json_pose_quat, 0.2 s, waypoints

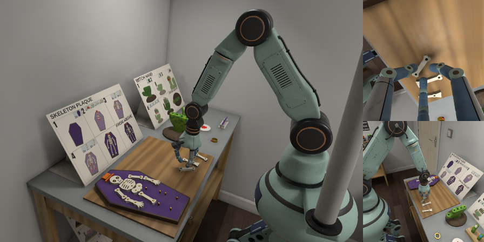R 376 -13 56, 3 1 -100, 57 -82 1, 29, tips 0 -22 146, 19 11 147, -19 11 147. Base. Camera 152 803 695, 28 -84 -47, -92 -37 11
{"arm": {"position": [0.376, -0.013, 0.056], "rotation": [0.000, 0.955, 0.297, 0.018], "gripper": 0.029, "thumb": [0.000, -0.022, 0.146], "index": [0.019, 0.011, 0.147], "middle": [-0.019, 0.011, 0.147]}, "base": [0.000, 0.000, 0.000]}

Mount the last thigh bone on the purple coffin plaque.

{"arm": {"position": [0.374, -0.022, 0.045], "rotation": [-0.002, 0.961, 0.276, 0.002], "thumb": [0.000, -0.023, 0.146]}}
